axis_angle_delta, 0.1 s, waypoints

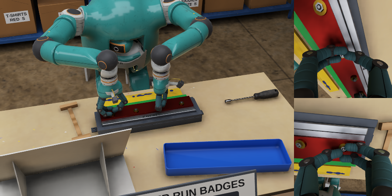R 601 -145 61, 0 1 -100, 13 -99 -1, 0, tips 0 -9 130, 12 11 132, -12 0 127. L 610 39 60, -1 1 -100, 91 -43 -1, 0, tips 0 10 129, 12 0 127, -12 -11 131. Base. Camera 1699 -270 1021, -76 18 -63, 23 97 -1

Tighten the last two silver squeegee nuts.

right position: 0.1 0.4 -0.2; rotation: 0.00 0.01 -1.00 52.8; gripper: 0.0; thumb: 0.0 1.4 -1.0; index: 0.0 -1.5 -1.0; middle: 0.0 -0.3 -0.3
left position: 0.3 -0.5 0.0; rotation: 0.00 0.00 -1.00 51.7; gripper: 0.1; thumb: 0.0 -1.4 -0.9; index: 0.0 0.4 -0.2; middle: 0.0 1.6 -0.9
